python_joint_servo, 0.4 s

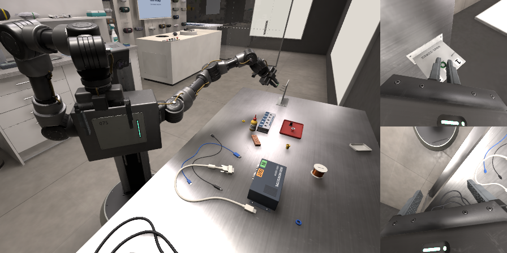R joints 168 -6 -127 84 -44 81 -171, 387 1 243, 0 0 -100, 0 100 0, 110. L joints 67 134 -57 61 -62 -9 34, -61 980 116, 6 78 -63, -28 61 74, 15. Torso joints 462. Base. Camera 896 91 544, -80 25 -54, 30 96 0
right.servo_j([2.925, -0.103, -2.222, 1.471, -0.773, 1.413, -2.990])
right.gripper.move(0.110)
left.servo_j([1.169, 2.333, -0.987, 1.068, -1.090, -0.153, 0.601])
left.gripper.move(0.015)
torso.move(0.462)
base.move(0.000, 0.000, 0.000)

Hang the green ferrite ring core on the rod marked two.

left.servo_j([1.155, 2.279, -1.016, 0.961, -1.040, -0.127, 0.547])
left.gripper.move(0.000)
